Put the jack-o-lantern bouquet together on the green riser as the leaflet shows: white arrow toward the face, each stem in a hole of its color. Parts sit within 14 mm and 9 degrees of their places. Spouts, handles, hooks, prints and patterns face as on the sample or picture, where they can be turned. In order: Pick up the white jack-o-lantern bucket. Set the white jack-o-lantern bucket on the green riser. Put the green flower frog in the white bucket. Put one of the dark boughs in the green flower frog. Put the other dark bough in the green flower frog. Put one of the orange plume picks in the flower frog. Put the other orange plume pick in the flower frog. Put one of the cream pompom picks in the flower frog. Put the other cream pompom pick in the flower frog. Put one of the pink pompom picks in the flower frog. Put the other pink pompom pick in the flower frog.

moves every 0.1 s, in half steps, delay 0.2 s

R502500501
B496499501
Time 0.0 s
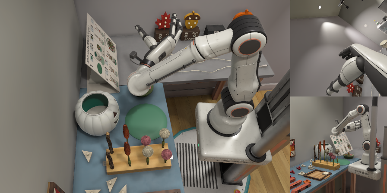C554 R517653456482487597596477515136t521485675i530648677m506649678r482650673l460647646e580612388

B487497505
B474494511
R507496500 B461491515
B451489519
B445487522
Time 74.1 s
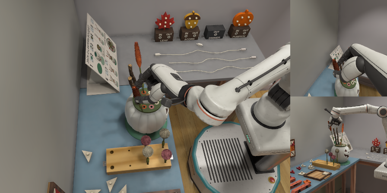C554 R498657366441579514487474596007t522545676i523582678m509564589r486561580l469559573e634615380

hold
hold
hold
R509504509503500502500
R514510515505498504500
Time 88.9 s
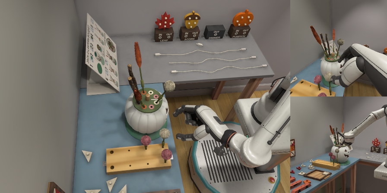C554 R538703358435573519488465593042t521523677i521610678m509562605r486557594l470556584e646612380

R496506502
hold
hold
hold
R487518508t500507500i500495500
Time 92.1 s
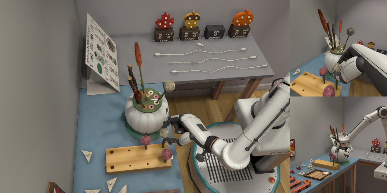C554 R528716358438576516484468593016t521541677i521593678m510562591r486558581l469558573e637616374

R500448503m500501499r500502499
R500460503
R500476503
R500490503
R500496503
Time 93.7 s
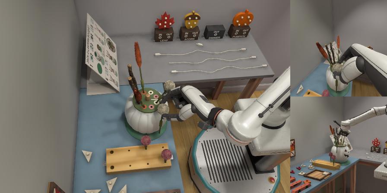C554 R523679366435575514490473596017t521541677i521593678m510564589r486561580l469559572e650610388

R497446589492506507500
R502454593492506507500
R504464597492506504500
R506472601493508502500
R507486602494508501500
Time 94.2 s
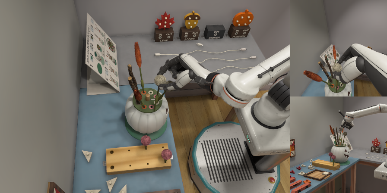C554 R520663388432572511496481598017t521541677i521593678m510564589r486561580l469559572e660609396

R508500598494506501500
R505516578496506499500
R502528551497506498500t500513497i502488497
R500526524
R499516509
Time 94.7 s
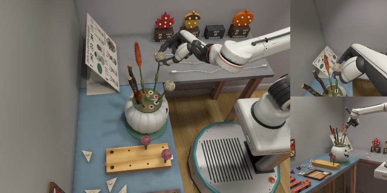C554 R521661413432572509501488599017t521541677i521593678m510564589r486561580l469559572e669609399

hold
R501502498500502500500
hold
R502500501
R500502503
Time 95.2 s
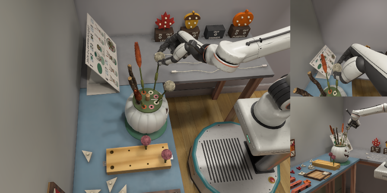C554 R521664416432573510503489599016t520541677i521593678m510564589r486561580l469559572e668609399

R492508504
R486514505499500502500
R489518502
R496516499
R500516497
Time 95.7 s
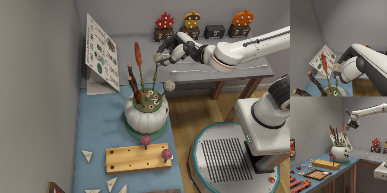C554 R519666417432573510504490599016t520541677i521593678m510564589r486561580l469559572e666609398

R501518496
R499522492
R497524490
R499518494
R500512497
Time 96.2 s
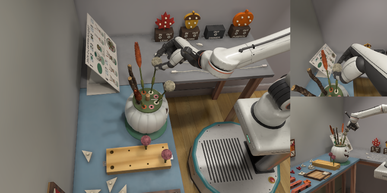C554 R518672416432573510504490599016t520541677i521593678m510564589r486561580l469559572e664609398

R500506500
hold
hold
hold
R502500501t501507499i501494499
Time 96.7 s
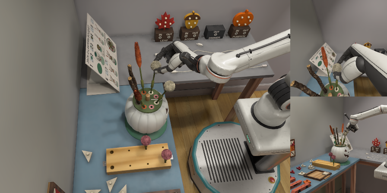C554 R518675415432573510504490599016t520541677i521593678m510564589r486561580l469559572e662609397

R501502498t500501500i500499500
Rt500499500i500501500
R502500501t500498500i500502500
Rt500498500i500502500
Rt500497500i500503500
Rt501491500i500508500m500499506r500499502l501498504
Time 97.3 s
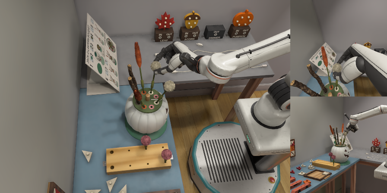C554 R518675415432573510504490599019t520539677i521595678m510564589r486561580l469559572e662609397

Rt501492500i500506500m500499508r500497509l500498505
Rm499501510r500499507l501498509
Ri500501500m499500509r500499504l501499506
R503496500i500501500m499499508r500500503l500500504
R517482497t500494500i500506500m500500503r500500503l500500502
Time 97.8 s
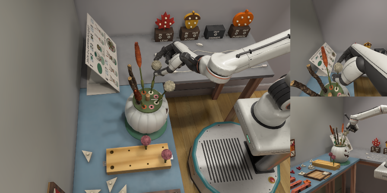C554 R518675415432573510504490599031t521530677i521603678m509563597r486558587l469557578e662609397

R530466492t500493500i500506500m500500503r500500503l500500503
R533448472506498495500m500500502r500500503
R521442448512494487500
R497456423515492483500r500499502l501499501
R475482405515492483500r500499502
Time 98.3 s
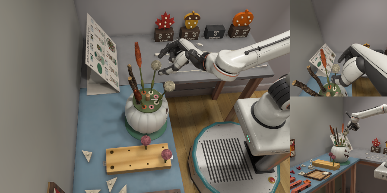C554 R523669412433573511503488599041t521524677i521609678m509562605r486558591l469556584e667609399

R464506397513490485500
R464520397512490487500
R470536402511490488500
R476550403511490488500
R482562413513490489500
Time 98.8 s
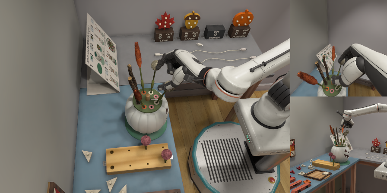C554 R518665388443581517493475597042t521523677i521609678m509562605r486557594l470555585e653610393

R487572419510488490500
R494580431509488491500
R502586440510490490500
R505594449510490490500
R503596458509490491500
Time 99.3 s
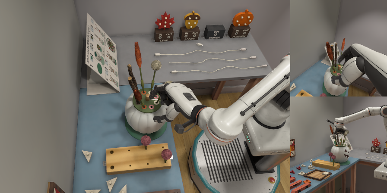C554 R514683364450584521481465592042t521523677i521609678m509562605r486557594l470555585e638614380

R500600466510490490500
R497598473510490490500
R493582485507492490500
R490560493505494494500
R491532499502496497500
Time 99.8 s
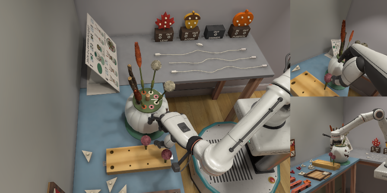C554 R515710353456586527470458586042t521523677i521609678m509562605r486557594l470555585e627621368

R497514500
hold
hold
hold
hold
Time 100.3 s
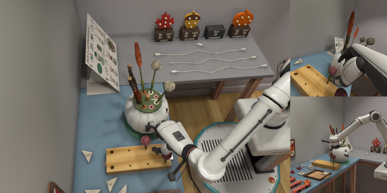C554 R513720352458586528467456583042t521523677i521609678m509562605r486557594l470555585e623625365

R491520509t500504500i500497500
R484540515t500506500i500494500
R483544517t500506500
R486530512500498500500t500506500i500494500
R491518509t500505500i500494500
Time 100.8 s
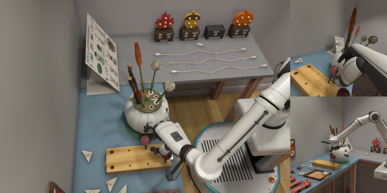C554 R511724353459586528467457584038t521526677i522607678m509562605r486557594l470555585e620627364

R497508508500500500500t500505500i500494500
R499502504t500505500i499494500
Rt500505500i499494500
Rt500505500i499494500
Rt500505500i500493500
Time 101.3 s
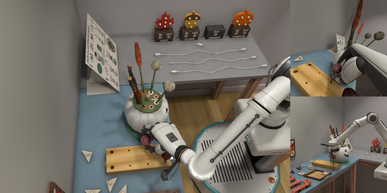C554 R508730355459587528466456583025t521534677i522599678m509562605r486557594l470555585e617629363

Rt500505500i500493500
Rt500502499i500496499
Rt501506498i501493498m500500499r500500499l500500499
Rt501511497i502489496m500500495r500500496l501500496
Rt501514497i502487497
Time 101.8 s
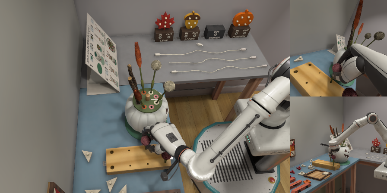C554 R508730355459586528466456583018t521538677i521593679m509562605r486557594l470555585e617629363

Rt501514497m500500495r500500496l501501496
Ri501488497m500500496r500500496l501501496
Rm500500496r500500496
Rm500500496r500501496l500501497
R503496502m500500496r500501496l500501497
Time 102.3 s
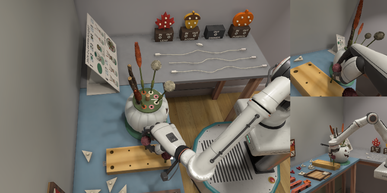C554 R508730355459587528466456583017t521538677i522591678m509562599r486557588l470556580e617629363

Rm500500496r499501496l500501497
Rm500500496r499501496l500501497
R502498504m500500496l500501497
hold
R502492504m500502498r500502498l500501499
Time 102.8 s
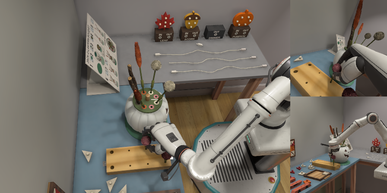C554 R508730355459587528466456583017t521538677i521591678m509562593r486558582l470558575e618629363

R503482502
R503466502
R502448501
R502446501
R502454504
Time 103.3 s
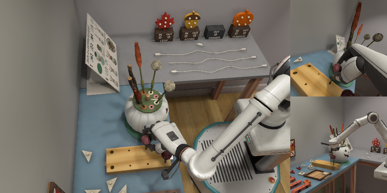C554 R509726355459586528466456583018t521538677i521591678m509564589r486560580l469559572e619627364

R502468504
R500482503
R502494501
hold
hold
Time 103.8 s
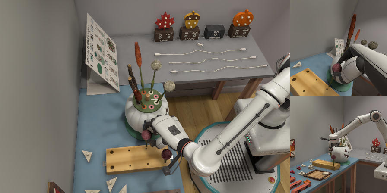C554 R508716355459587528466457583018t521538677i521591678m509564589r486560580l469559572e622624367

R512462511508504506500
R520424520515508511500
R526410522516510512500
R525412523519510511500
R522412524519510511500
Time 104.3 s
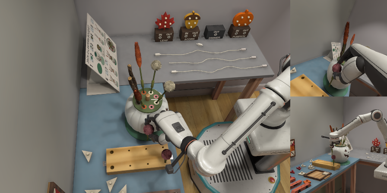C554 R511705358456582535471449581018t521538677i521591678m509564589r486560580l469559572e625623368

R523414527519510511500
R524416532519510511500
R521426535519510511500
R515456533519510511500
R508488530516510509500
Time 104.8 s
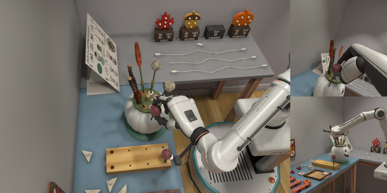C554 R517682365452570552483434573018t521538677i521591678m509564589r486560580l469559572e631619371

R502506521511508505500
R501506513508504503500
R501502506
hold
hold
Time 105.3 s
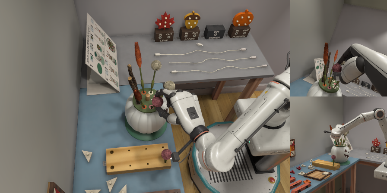C554 R518679371451562562491426567018t521538677i521591678m509564589r486560580l469559572e629620371

hold
R510504517499500502500
R516508529498498503500
R511510525t503514497r499501499
R503512512
R500516507
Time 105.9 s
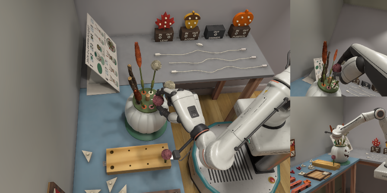C554 R519680374450561561491426567018t521538677i521591678m509564589r486560580l469559572e631619372

R499518509
R499520512
R498522513
R497518510
R500512507
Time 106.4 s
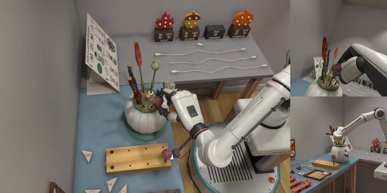C554 R519685376450561561491426567018t522538677i521591678m509564589r485561579l469559572e629619372

R502506504
hold
hold
Rt501514497
Rt500511498i501491498
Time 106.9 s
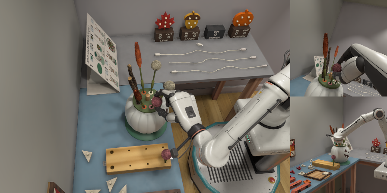C554 R518688378450561561491426567018t522538677i521591678m509564589r485561579l469559572e628620372

Rt500504499i500497499
R500500503t500499500i500501500
Rt501498500i500501500
R502500504t501498500i500501500
Rt500498500i500502500
Rt500495500i500507500m500499502r500499502l500499502
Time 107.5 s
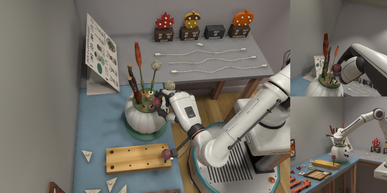C554 R518688378450561561491426567021t522537677i521593678m509564589r485561579l469559572e628620372

Rt499492500i500510500m500501505r501496504l500500504
Rt499495500i500508500m500499507r500497509l501497507
Rm500500508r500499506l501498504
Rm500499508r500500504l502496505
R503496500m500499507r500500503l501498504
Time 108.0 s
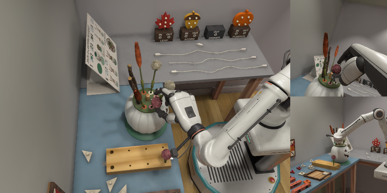C554 R518689378450561561491426567033t521529677i521602678m509564594r486557584l469558576e628620372

R513486489t500494500i500506500m500498506
R523474475r500500503l501500502
R535472456500494497500r500500503l501501502
R541484441498488493500r500500503
R536518434497484490500r500500503l500501502
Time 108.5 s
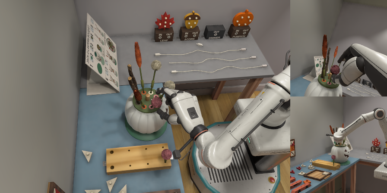C554 R520686375450561561491426567038t521525677i521608678m509562605r486557590l470555582e630619371

R526552437495484489500l500500501
R522572439494484491500
R522574442496484492500
R526570440495484489500
R529568437495484489500
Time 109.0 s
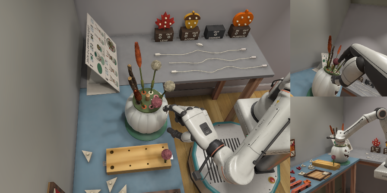C554 R529694357447567552477429567041t521523677i521610678m509561605r486557594l470555585e634619368

R532564436493484490500
R530562438494482488500
R517552456495482489500
R505546476494486491500
R498530493495492494500
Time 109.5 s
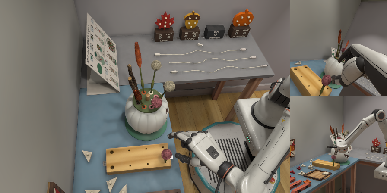C554 R536713339446573542461434564041t521523677i521610678m509561605r486557594l470555585e634623359

R497512500
hold
R500498503498498499500
R500498503
hold
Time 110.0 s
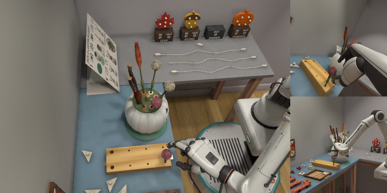C554 R536721335447576537454437563041t521523677i521610678m509561605r486557594l470555585e634624357

R499502504t500504500i500496500
R489516512t500506500i500494500
R479532519t500506500i500494500
R476536520t500506500i500493500
R482528514t500505500i500493500
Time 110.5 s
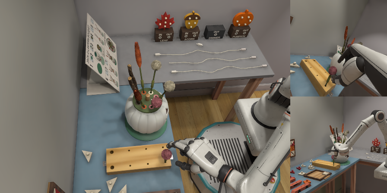C554 R535722336447576536453438563036t521526677i521606678m509561605r486557594l470555585e633624357

R490516510t500505500i500493500
R494508508t500505500i500493500
Rt500505500i500493500
Rt500505500i500493500
R502498501t500505500i500493500
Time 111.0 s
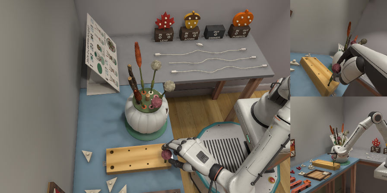C554 R531729339447576536453438563024t521534677i522597679m509561605r486557594l470555585e629627355

Rt500504499i500495499r500500499
Rt500508498i501491497m500500497r500501496l500501497
Rt501513496i502486495m500499495r500500496l501500496
Ri502487496r500500496l501501496
Rt501515497i502487497m500500495r500500496l501501496
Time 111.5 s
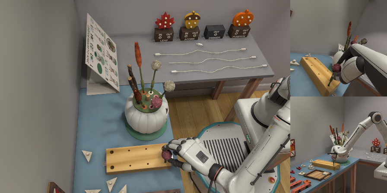C554 R530729339447576536453438563019t521536677i521592679m509562605r486557593l470556584e629627355

Rm500500495r500500496
Rr500501496l501501497
R502496501m500500496r500501496l500501497
R502488501i502486496m500500496r500501496l500501497
R500474503
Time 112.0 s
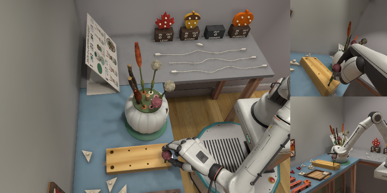C554 R530729339447576536453438563018t521537677i522591678m510561596r486557586l470557578e629627355

R502458504m500501496r499501496l500501497
R502446504
R502448501
R502460501m499502498r500502499l500501499
R502478501
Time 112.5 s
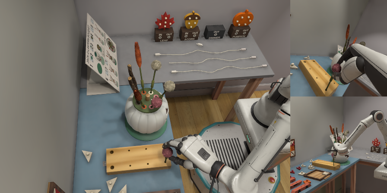C554 R530721339447577536453438563018t521537677i522591678m510562591r486559581l469559573e632624359

R500488503
hold
hold
hold
hold
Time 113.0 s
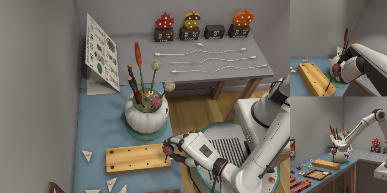C554 R530716339447577536453438563019t521537677i522591678m509564589r486560580l469560573e634622362

R510478537499502504500
R520458574497504508500
R530452594495504511500
R537460592495504514500
R540462588495504514500
R538460587496506512500
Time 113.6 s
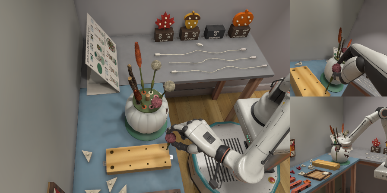C554 R534709352444575535458437565019t521537677i522591678m509564589r486560580l469560573e640616371

R531456587496506512500
R524450587497508510500
R516444586497508510500
R507440582497508510500
R497436582497508510500
